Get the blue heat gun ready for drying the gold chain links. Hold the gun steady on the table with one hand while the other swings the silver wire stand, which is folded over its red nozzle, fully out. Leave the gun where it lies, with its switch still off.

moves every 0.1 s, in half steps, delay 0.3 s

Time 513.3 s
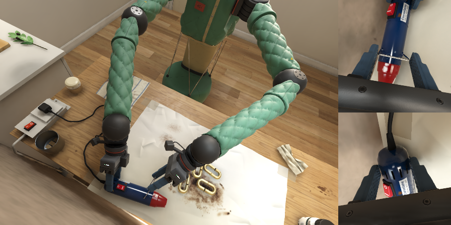C559 R471659269495574433521567572050e476604434 L503649270429560463520568571053e643611368

L470502505
L476500504500504502500
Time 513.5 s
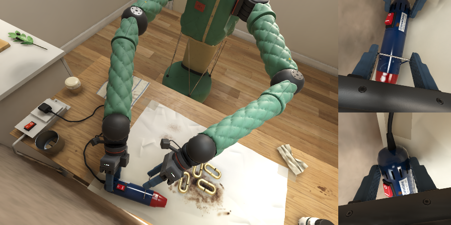C559 R471659269495574433521566572050e476604434 L499649271427558465520568571053e641612368

L483500504
L488498503
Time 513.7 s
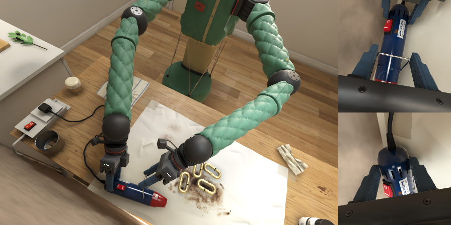C559 R471659269495574433521566572050e476604434 L496649272425557466520568571053e638613368

hold
hold
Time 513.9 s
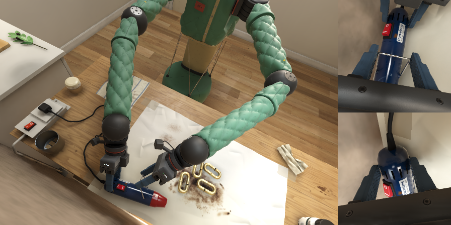C559 R471659269495574433521566572050e476604434 L493650272424557468520568571052e635615368

hold
L495496503498500500523
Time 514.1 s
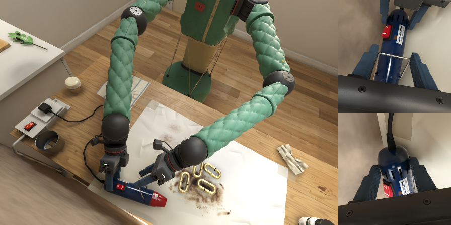C559 R470659269495574433521567572050e476604434 L492650272424556468520568571052e634615368

hold
hold
L497496503500500500500
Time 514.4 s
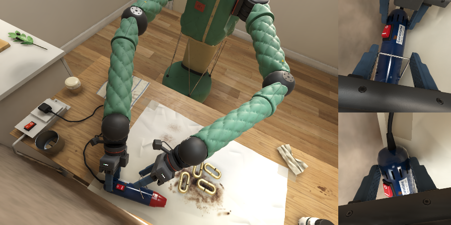C559 R470659269495574433521567572050e476604434 L492650272424556468521568571052e634615368

hold
hold
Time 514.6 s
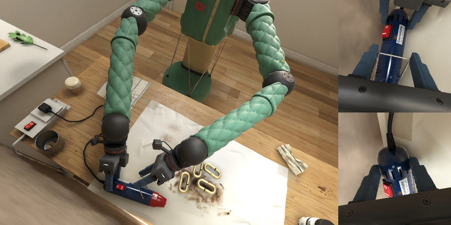C559 R470659269495574433521567572050e476604434 L492650272424556468520568570053e634615368

R502496510500500500510 L506490507
R502496510500500500509 L515484511
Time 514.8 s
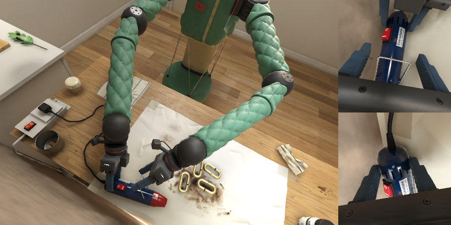C559 R471659269495574433520567572050e476604434 L491651272424556468520568570075e634615368

L528474514500500500513
L541462516
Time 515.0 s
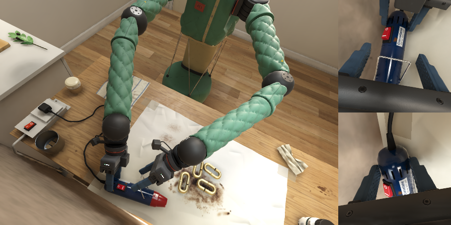C559 R471659269495574433520567572050e476604434 L491651272424556468520568571075e634615368

R503484514 L548452517500500500528e533486500
R506468523 L550448518
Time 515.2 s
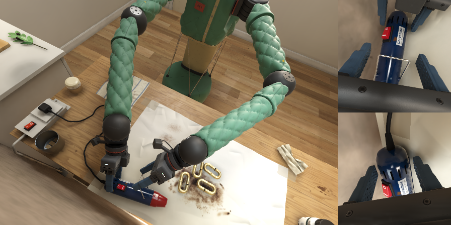C559 R471660269495574433520567572059e475604434 L493649272424556468520568570075e636615368

R507450535498500500540 L549444516500500500506
R507438546e464464519 L549446514
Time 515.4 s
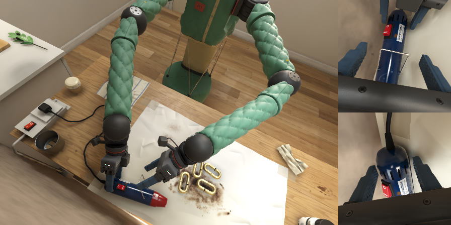C559 R471660269495574433520566572059e475604434 L497646274424556468520568571088e641613368

R512428548500500500540e468454520 L542448510
R514422546500500500540e475458517 L539454507
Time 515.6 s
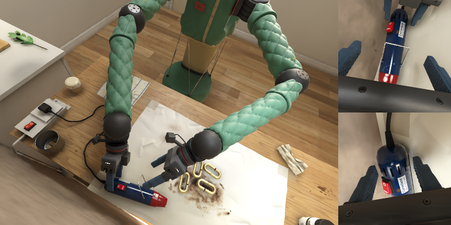C559 R472657271495574433520567572059e472601436 L502641275424556468520568571104e648609368

R512428538500500498540e484470512 L532460504
R507444529501500498540 L524470504
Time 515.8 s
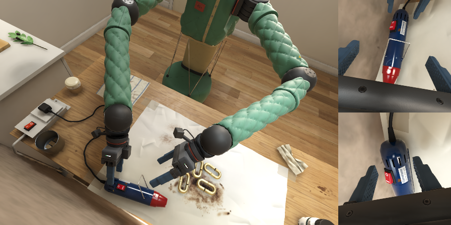C559 R472652275495573432520567571059e464595440 L508636276424556468520568571110e653607369

R502462518502500500540 L515476502
R502482510500500500528
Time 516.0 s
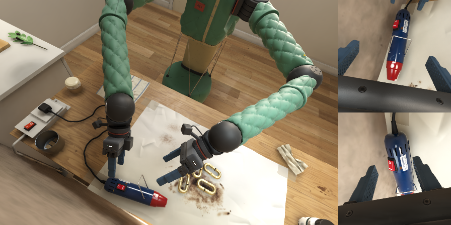C559 R474643280495573432520567571059e459587443 L512631277424556468520568571110e657605369

hold
hold
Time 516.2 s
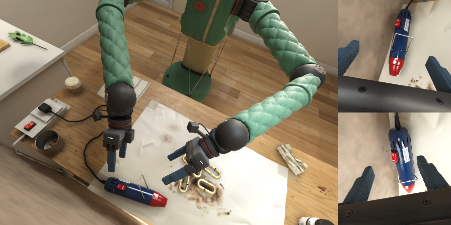C559 R475637283495573432521567571082e457582446 L515628277424556468520568571110e660604370

R499496504
hold
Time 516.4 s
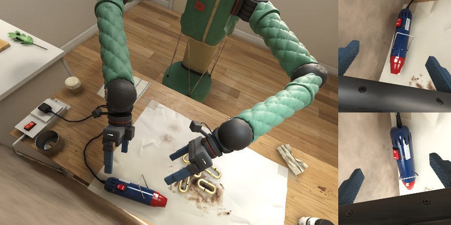C559 R475635284495574432521567571110e456581446 L516627277424556468520568571110e660604370

hold
hold
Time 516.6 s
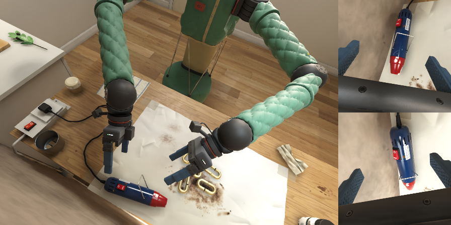C559 R475636284495574432521567571110e456581447 L516627277424556468520568571110e660604370

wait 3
R500492506
hold
hold
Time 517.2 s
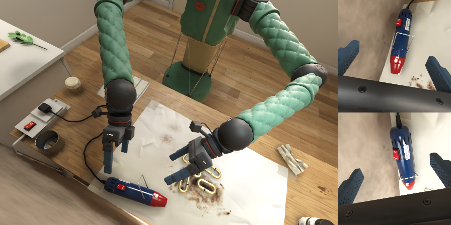C559 R475636284495574432521567571110e456581447 L516627277424556468520568571110e660604370

hold
hold
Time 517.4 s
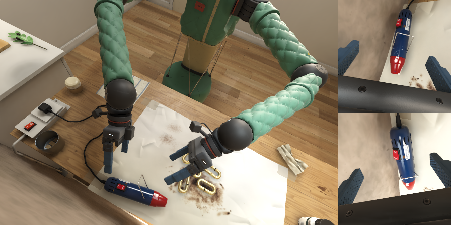C559 R475635284495574432521567571110e456581447 L516627277424556468520568571110e660604370

hold
hold
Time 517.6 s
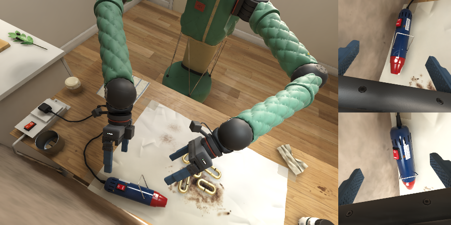C559 R475635284495574432521567571110e455581447 L516627277424556468520568571110e660604370

hold
hold
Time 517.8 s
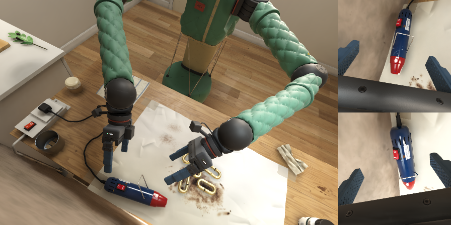C559 R475635284495574432521567571110e456581447 L516627277424556468520568571110e660604370

hold
hold
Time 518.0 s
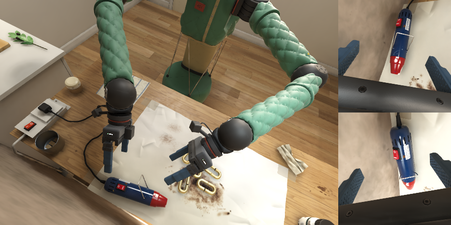C559 R475635284495574432521567571110e456581447 L516627277424556468520568571110e660604370

hold
hold
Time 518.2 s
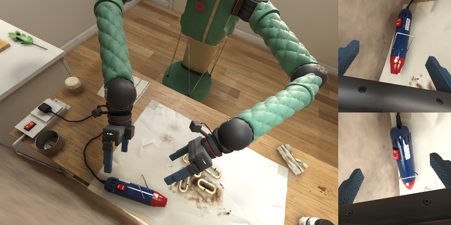C559 R475635284495574432521567571110e456581447 L516627277424556468520568571110e660604370

done
